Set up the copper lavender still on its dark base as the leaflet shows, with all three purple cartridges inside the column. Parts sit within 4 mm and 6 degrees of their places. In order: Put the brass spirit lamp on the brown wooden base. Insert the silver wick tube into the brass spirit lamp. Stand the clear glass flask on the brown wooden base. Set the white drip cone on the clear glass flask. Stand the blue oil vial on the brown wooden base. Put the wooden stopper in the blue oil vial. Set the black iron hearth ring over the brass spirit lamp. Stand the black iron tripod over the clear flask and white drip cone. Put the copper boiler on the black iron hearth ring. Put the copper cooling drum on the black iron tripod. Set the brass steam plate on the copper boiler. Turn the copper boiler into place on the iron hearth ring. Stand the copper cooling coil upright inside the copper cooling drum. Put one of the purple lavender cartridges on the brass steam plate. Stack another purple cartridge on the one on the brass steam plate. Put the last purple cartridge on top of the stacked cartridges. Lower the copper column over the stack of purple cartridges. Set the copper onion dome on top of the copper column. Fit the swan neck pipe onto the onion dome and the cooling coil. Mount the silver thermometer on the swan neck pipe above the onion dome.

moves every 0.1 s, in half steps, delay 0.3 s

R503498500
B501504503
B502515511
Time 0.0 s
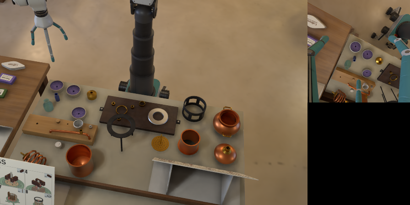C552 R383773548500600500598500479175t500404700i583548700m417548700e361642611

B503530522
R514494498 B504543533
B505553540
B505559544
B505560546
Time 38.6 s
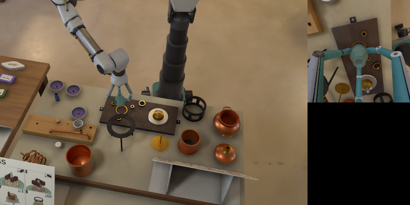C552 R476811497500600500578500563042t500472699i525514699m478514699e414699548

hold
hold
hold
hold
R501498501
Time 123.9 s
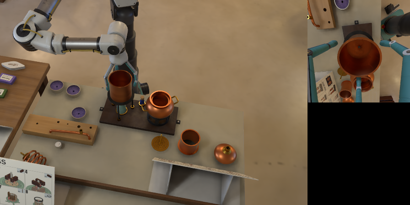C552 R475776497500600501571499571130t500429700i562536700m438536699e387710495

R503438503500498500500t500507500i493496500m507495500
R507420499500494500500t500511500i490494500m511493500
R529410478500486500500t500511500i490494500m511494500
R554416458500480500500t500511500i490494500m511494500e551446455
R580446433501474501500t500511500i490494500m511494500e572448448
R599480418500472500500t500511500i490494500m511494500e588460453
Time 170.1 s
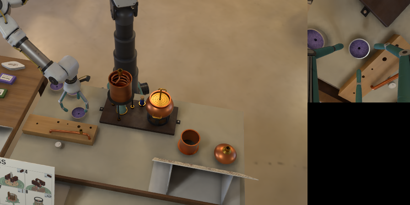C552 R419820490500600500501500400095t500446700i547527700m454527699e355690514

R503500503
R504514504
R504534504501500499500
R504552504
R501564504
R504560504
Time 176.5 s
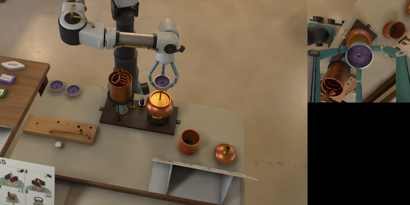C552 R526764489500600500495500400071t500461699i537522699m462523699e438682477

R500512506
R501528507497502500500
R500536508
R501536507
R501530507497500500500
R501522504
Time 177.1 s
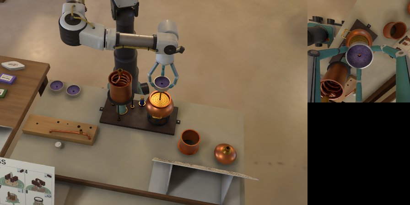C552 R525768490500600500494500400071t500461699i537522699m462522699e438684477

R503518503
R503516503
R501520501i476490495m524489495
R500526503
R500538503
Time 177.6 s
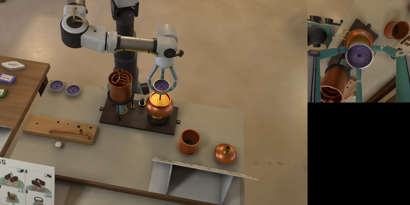C552 R526772490500600499494499400071t500461699i537522699m462522699e439686477

R500550503
R501558504
R501560501
R500560503
R500556503
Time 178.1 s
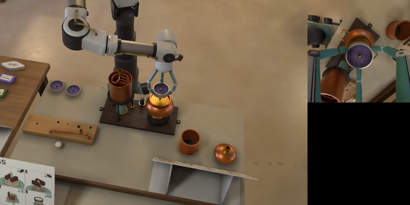C552 R525780490500600499495499400071t500461699i537523699m462523699e439689478

R500548503
R503536503
R503522503
hold
hold
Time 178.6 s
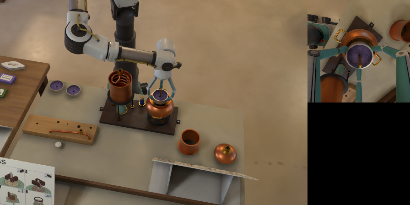C552 R525791490500600499494499400071t500461699i537523699m462523699e440696479

Rm524490495
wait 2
Rt500507499i488495498m512495498
Rt500499500i500500501m500499500
Ri501500500m499500500
Rt500498500i501500500m499500500
Rt500498500i501501500m499501500
Rt500497500i502501500m498501500
Rt500490500i507504499m493504500
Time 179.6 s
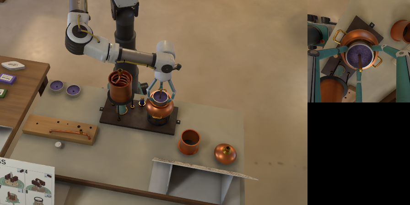C552 R526793490500600499494499400076t500459699i539524700m460524699e440697480

Rt500490501i507503500
Rt500493501m497502500
hold
R500490503t500499500m500499500
R500476503
R501452501t500499500i501500500m499500500
R500428503t500499500
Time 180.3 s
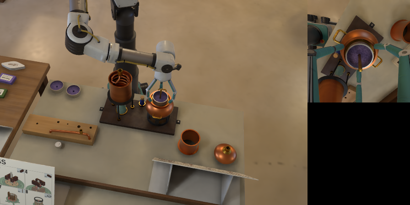C552 R526793490500600498494499400094t500447700i546527700m454527699e440697480

R499404501
R497380500
R490364498
R486354497501498501500e474418486
R478350494
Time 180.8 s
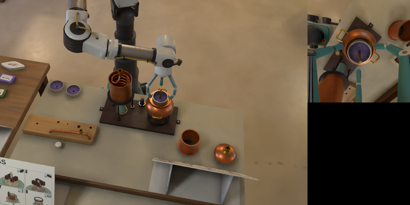C552 R525784490501600498494498400095t500446700i547527700m453527699e439692479

R466350490
R447360484
R424376478
R399406474
R378442469501498501500
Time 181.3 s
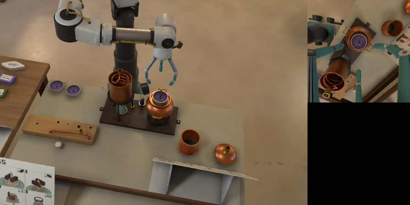C552 R521753488500600499495499400095t500446700i547527700m453527699e432674476

R364478472
R356508476
R355530483
R355542491
R357546500e358518559
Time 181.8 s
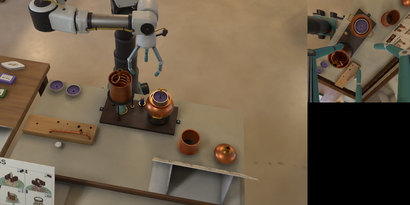C552 R499739482501600499496499400095t500446700i547527700m453527699e407669479

R355544510
R355536521500498500500
R355526535
R358524548
R365530561500498503500
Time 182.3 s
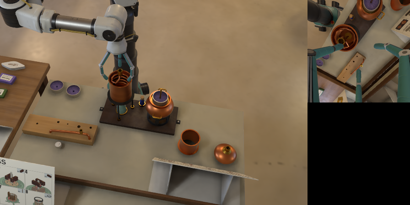C552 R473747481500600499496499400095t500446700i547527700m453527699e385672487

R375542568
R385556576
R394568580
R403580583
R410588585
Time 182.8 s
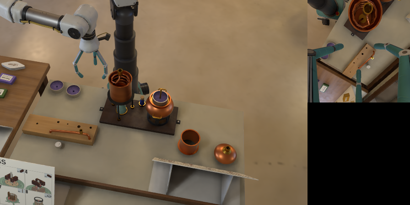C552 R443755491500600499498499400095t500446700i547527700m453527699e354675512

R418596585501498501500
R425602584
R430608583e465494582
R435612580e474496569
R441618577e483500549
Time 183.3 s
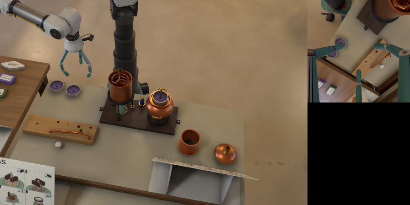C552 R425770505500600499498499400095t500446700i547527700m453527699e343675530

R450622572
R456626567500498500500
R463624557
R472616546
R481602535
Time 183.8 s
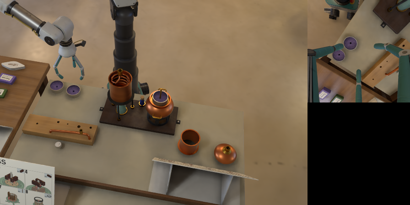C552 R412793520500600500499500400095t500446700i547527700m453527699e339675540

R489584524
R497558514
R500534508
R501514504500500500500
hold
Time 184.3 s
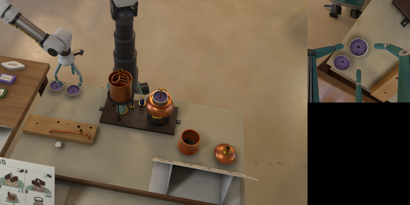C552 R406815528500600500499500400095t500446700i547527700m453527699e342681533

hold
hold
R503516500
R503534497500498500500
R503556497e525530463
R501566499
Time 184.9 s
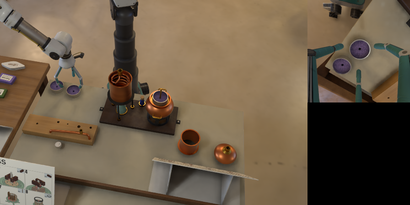C552 R406820529500600500499500400095t500446700i547527700m453527699e344684531

R501564499
R501554501
R500534503
R501518504
hold
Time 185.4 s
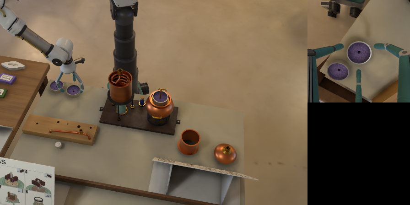C552 R407831528500600500500500400095t500446700i547527700m453527699e349691523

hold
hold
hold
Rt500505500i496498500m505497500
hold
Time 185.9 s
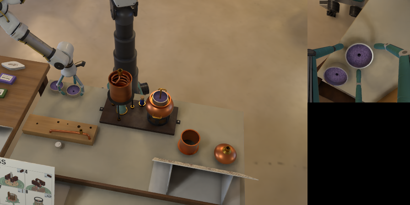C552 R406834528500600500500500400095t500446700i547527700m453527699e350693522

Rt500505500i496498500m505497500
Rt500505500i496498500m504498500
Rt500505500i496497500m504498500
Rt500505500i496497500m504498500
Rt500505500i496497500m504498500
Rt500505500i495498500m504498500
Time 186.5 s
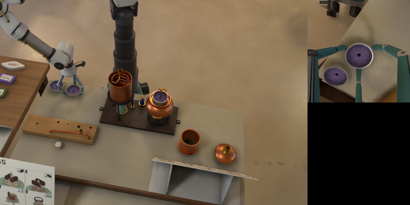C552 R406834528500600500500500400081t500454700i541524700m460523699e350693522

Rt500501500i498499500m502499500
Rt500507499i490495499m510494499
Rt500514497i482490496m518489496
Rt500518496i477487495m523487495
R501490501t500516497
R501480501
R501462501
R503444500
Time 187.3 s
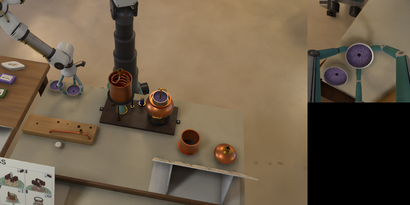C552 R406834528500600500500500400071t500460699i537522700m463522699e350693522

R504422496
R510404490
R516386482
R522374474500502500500
R529366464
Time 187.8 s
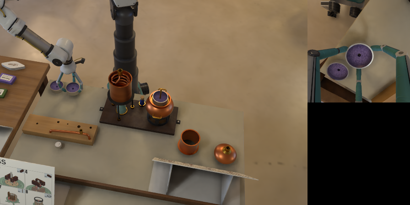C552 R407827528500600500500500400071t500460699i537522700m463522699e347688526

R535364456
R543366449
R547370445
R553374439
R559380434500502500500
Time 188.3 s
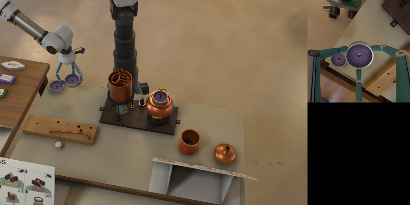C552 R411800521500600500499500400071t500460699i537522700m463522699e340677537

R566384433
R573390429
R579396426m523488495e539494419
R586402425e552492410
R593410424500502500500
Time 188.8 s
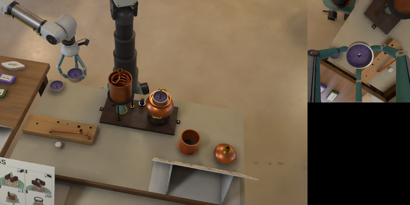C552 R421779509500600500499500400071t500460699i537522700m463522699e342676534

R601418427
R612432430
R622446434
R630460443
R637468453
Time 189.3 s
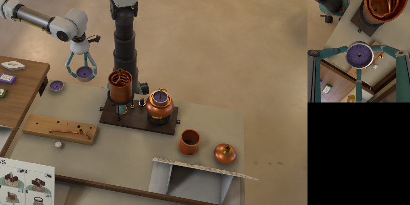C552 R437760494500600500498500400071t500460699i537522700m463522699e353675514

R641470466500502500500e624490410
R644466477
R643458489
R643450500
R640444508
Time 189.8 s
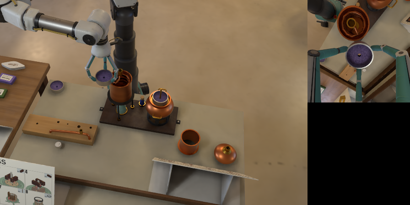C552 R465751481500600501497501400071t500460699i537522700m463522699e381673489

R640444517499502499500
R639446523
R641454530e637472476
R639478537
R635508541
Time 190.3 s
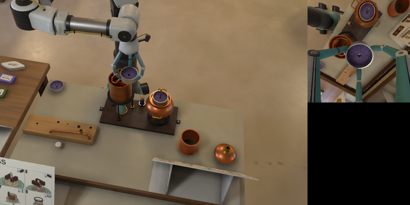C552 R490743481500600501497501400071t500460699i537522700m463522699e402670480

R616544539499502499500
R591580532
R560600526
R535602517
R518592510
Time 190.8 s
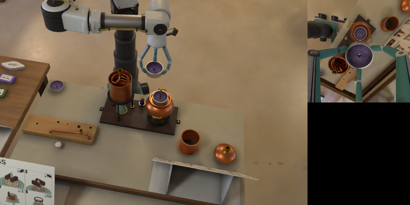C552 R519742487500600501495501400071t500460699i537522700m463522699e433669476

R510574507i477488495m523488495
R505554506
R504530504
hold
hold
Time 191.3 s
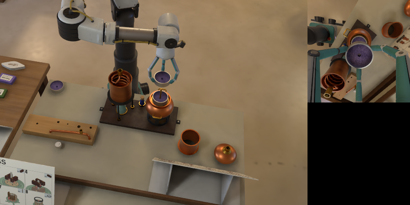C552 R525759490500600500495500400071t500460699i537522700m463522699e438678476

hold
hold
R501514504
R500530506499500501500
R500542506
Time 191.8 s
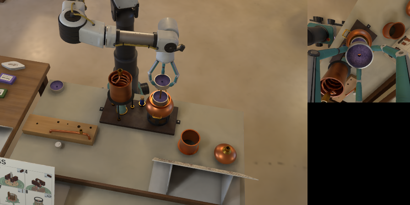C552 R526763490500600500495500400071t500460699i537522700m463522699e438680476

R500542503e503512503
R500534503e503510503
R500526503e500510503
R501522504
R500516503
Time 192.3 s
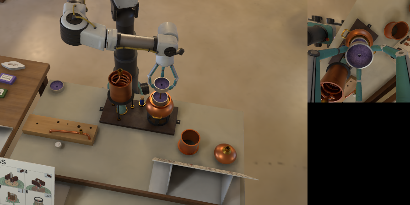C552 R525770490500600500495500400071t500460699i537522700m463522699e439682477

R501518501
R500522503
R500532503
R503542503
R503550503
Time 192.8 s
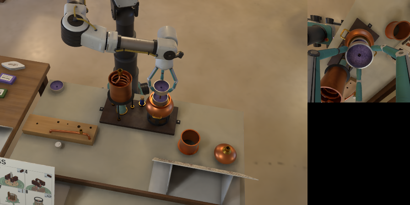C552 R525774490500600500495500400071t500460699i537522700m463522699e439684477

R500552503
R500548503
R500536503
R501522501t500514498m524489495
R501510504
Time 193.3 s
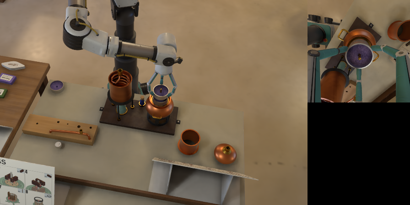C552 R525784490500600500495500400071t500460699i537522700m463522699e440690478

hold
hold
Rt500511499i482492497m518491497
Rt500503499i494497499m506497499
Rt500499500i501500500m499500500
Rt500499500i501500500m499501500
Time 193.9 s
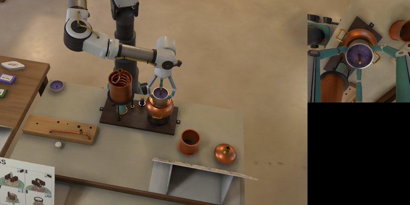C552 R525787490500600500495500400074t500459699i539523700m462523699e440691479

Rt500498500i501501500m499501500
Rt500498500i501501500m498501500
Rt500493500i504503500m495502500
Rt500490500i508504500m492504500
Ri506503500m495502500
Rt500496501i502501500
R501496501
R501484501
R501466501t500499500i501500500m499501500
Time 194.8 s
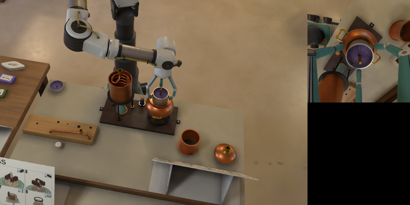C552 R525787490500600500495500400092t500448699i546527700m454527699e440691479

R500440503
R497418503
R490394498499498501500m499500500
R480376497499496501500
R462368492
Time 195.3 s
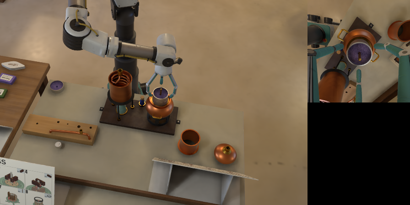C552 R525780490500600500495500400095t500446700i547527700m454527699e439688478

R441370487500494500500
R414386482
R392406478501494501500
R373432476
R362454479501494501500
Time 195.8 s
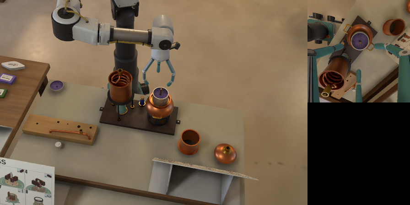C552 R517756488500600499498499400095t500446700i547527700m453527699e429675476

R355474483
R350486487501494501500e347492542
R350498493e347496553
R350506498500494503500e351500563
R350510507e352506576
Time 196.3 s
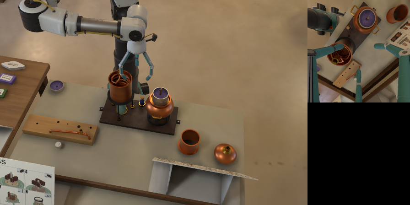C552 R493747483501600499501499400095t500446700i547527700m453527699e407670479

R351510514500494503500e354508588
R351508522e355506600
R353508531501494501500e362506613
R356506542e366504626
R358506551501494501500
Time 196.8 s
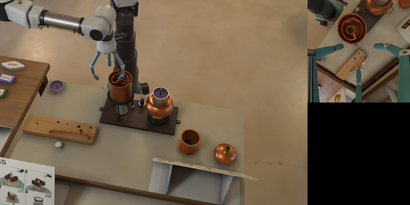C552 R459749484500600499505499400095t500446700i547527700m453527699e372671495

R362508561
R366516568501494501500
R372524577
R376532581500496503500
R383542586500496503500
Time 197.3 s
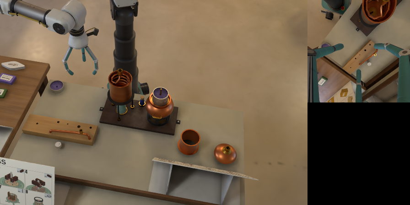C552 R431751493500600500509500400095t500446700i547527700m453527699e347672522

R388550589501494501500e448496689
R395560590501494501500e463494688
R403570589e478490680
R411582589500494500500e491482665
R418592585e501478639
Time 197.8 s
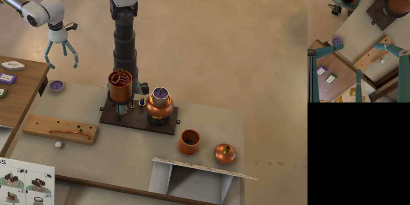C552 R407760509500600500512500401095t500446700i547527700m453527699e334672558

R425602581500494500500e507476609
R433612574e508480575
R443620568500494503500e505488531
R453628558e498482480
R462634547501494501500e495482419
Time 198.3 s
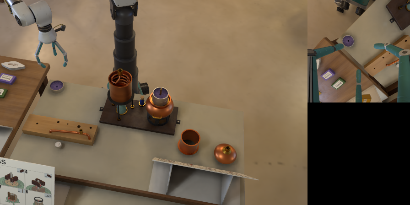C552 R390779526500600500515500401095t500446700i547527700m453527699e334668583

R471636539e497488374
R479628528500494500500e503506357
R488616519e510522359
R497594514e514530380
R501574510500498500500
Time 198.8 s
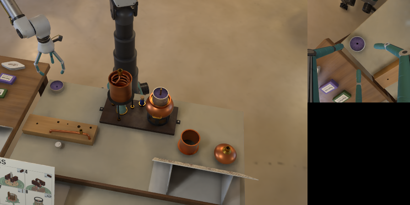C552 R382805535499600500519500402095t500446700i547527700m453527699e333666569

R503546506
hold
hold
hold
hold
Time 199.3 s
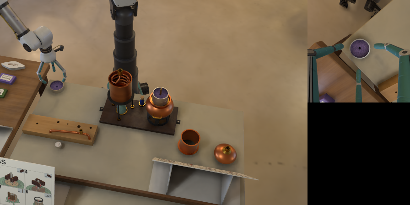C552 R381819536500600500520500402095t500446700i547527700m453527699e335671552

hold
hold
R504498502
hold
hold
R503498500
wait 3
R504518502
R506536500500498500500
R506558500
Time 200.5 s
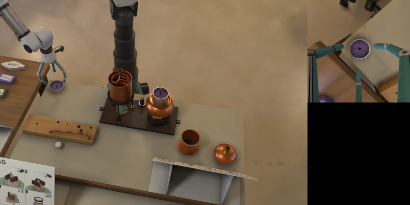C552 R381819536499600500520500402095t500446700i547527700m453527699e336672551

R504568499
R503566500
R503556500
R503536503
hold
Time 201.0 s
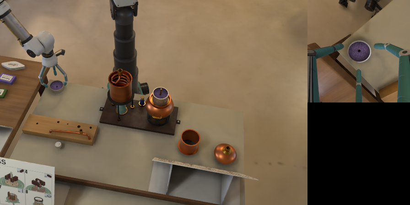C552 R382828536500600500521500402095t500446700i547527700m453527699e339679540

hold
hold
hold
Rt500503500i497499500m503499500
Rt500505500i496498500m505497500
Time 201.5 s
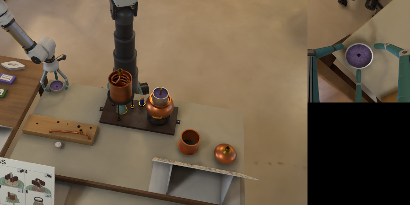C552 R382835536500600500521500402095t500446700i547527700m453527699e341682535

Rt500505500i496498500
Rt500505500i496497500m504497500
Rt500505500i496497500m504497500
Rt500505500i496498500m504498500
Rt500505500i495498500m504498500
Rt500505500i495498500m504498500
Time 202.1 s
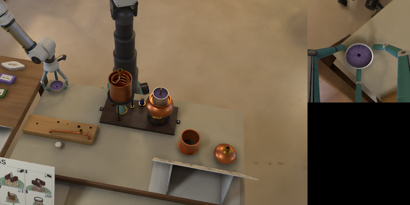C552 R382835536500600500521500402082t500453700i542524700m459524699e341682535

Rt500500499i499500500m501500500
Rt500506499i492495499m508495499
Rt500513498i484490497m517490497
Rt500518497i478486495m523487495
R501496501
R501486501i478487495
R501472501m521487496
R503452503
